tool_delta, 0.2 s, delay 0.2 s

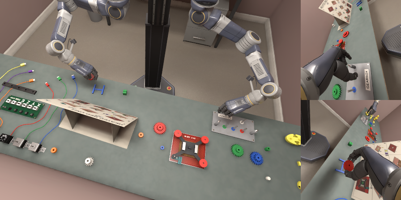R -329 802 580, 0 100 0, 97 0 -25, 35, tips 16 20 124, 24 70 126, 6 70 125, -10 43 56, -22 41 51. L 444 807 369, 0 100 0, 98 0 18, 35, tips 14 -13 124, 15 -81 125, 6 -44 74, -10 -40 66, -21 -39 59. Base. Camera 921, 3 88 47, 100 -3 0

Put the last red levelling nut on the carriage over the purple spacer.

R500500500500500500485t502518496i498490498m500492498r500499500l501499501 L500500500500500500499t500500500i500500500m500500500r500500500l501500500 B542617446
